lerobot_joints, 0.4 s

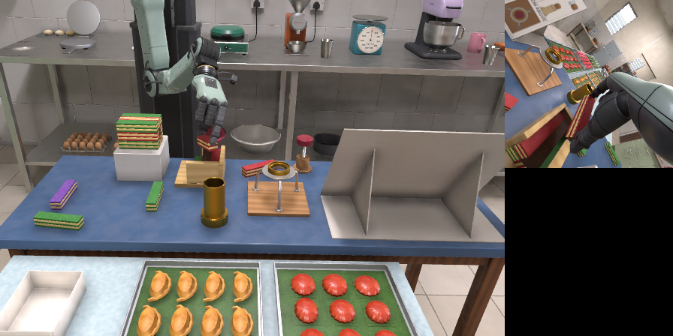R joints -46 2 123 -29 -77 7, 506 291 148, 37 -16 -92, 85 46 26, 74, tips 20 -8 149, 20 117 150, 8 54 76, -13 51 67. Torso joints 659. Base. Camera 1510 513 602, -88 -8 -47, -11 99 3
{"j1.pos": -46.0, "j2.pos": 1.9, "j3.pos": 123.0, "j4.pos": -29.0, "j5.pos": -77.5, "j6.pos": 7.4, "grip.pos": 65, "thumb_x.pos": 19.8, "thumb_y.pos": -8.1, "thumb_z.pos": 149.0, "index_x.pos": 19.8, "index_y.pos": 116.7, "index_z.pos": 150.4, "middle_x.pos": 8.0, "middle_y.pos": 53.9, "middle_z.pos": 75.6, "ring_x.pos": -13.4, "ring_y.pos": 50.8, "ring_z.pos": 67.4, "t1.pos": 659.4, "forward.pos": 0.0, "left.pos": 0.0, "turn_left.pos": 0.0}

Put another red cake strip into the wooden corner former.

{"j1.pos": -49.4, "j2.pos": 3.4, "j3.pos": 122.0, "j4.pos": -37.2, "j5.pos": -94.8, "j6.pos": 15.9, "grip.pos": 51, "thumb_x.pos": 19.7, "thumb_y.pos": 6.8, "thumb_z.pos": 152.1, "index_x.pos": 20.3, "index_y.pos": 101.5, "index_z.pos": 153.3, "middle_x.pos": 8.0, "middle_y.pos": 53.8, "middle_z.pos": 76.0, "ring_x.pos": -13.4, "ring_y.pos": 50.5, "ring_z.pos": 67.8, "t1.pos": 659.3, "forward.pos": 0.0, "left.pos": 0.0, "turn_left.pos": 0.0}
